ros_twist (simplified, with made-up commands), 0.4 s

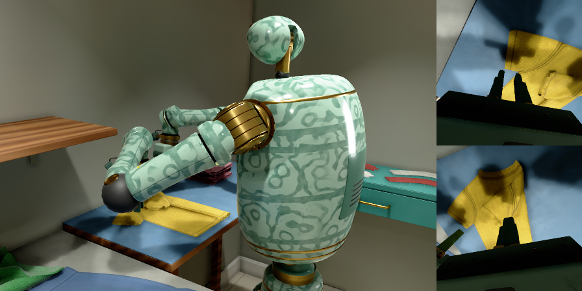R 504 -29 97, 0 14 -99, 1 -99 -14, 0. L 463 157 61, 0 -1 -100, 45 -89 0, 21. Base. Camera -346 1035 566, 50 -83 -25, -85 -52 4

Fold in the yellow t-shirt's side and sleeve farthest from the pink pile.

right_twist: {linear: {x: 0.028, y: 0.035, z: -0.069}, angular: {x: -0.32, y: 0.00, z: 0.00}}
right_gripper: {position: 0.000}
left_twist: {linear: {x: 0.079, y: 0.042, z: -0.048}, angular: {x: 0.01, y: 0.00, z: 0.23}}
left_gripper: {position: 0.021}
cmd_vel: {linear: {x: 0.000, y: 0.000}, angular: {z: 0.000}}
